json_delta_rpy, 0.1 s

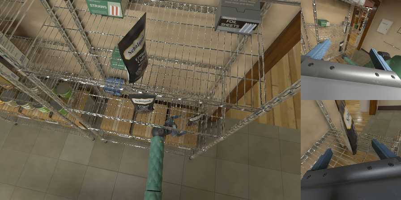R 426 -926 111, -17 -90 -40, -98 18 0, 110. L 554 95 1043, -8 -99 -7, -100 8 2, 110. Camera 235 -543 1382, 34 -22 -92, -57 -82 -2

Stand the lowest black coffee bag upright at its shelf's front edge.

{"right": {"position": {"x": -2.5, "y": -12.8, "z": -2.1}}}
